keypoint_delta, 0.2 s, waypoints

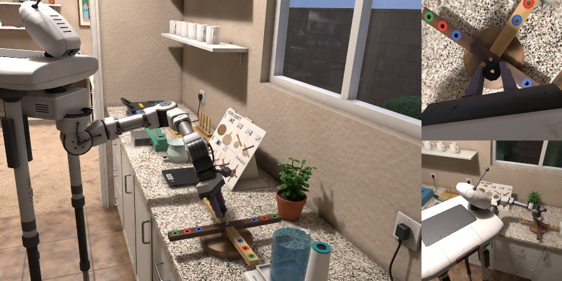R 60 628 1107, 39 91 -16, -39 0 -92, 31. Base. Camera 1626, 1 33 95, 100 -4 0

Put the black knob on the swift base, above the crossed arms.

R512500495488500472513500528 B500500500
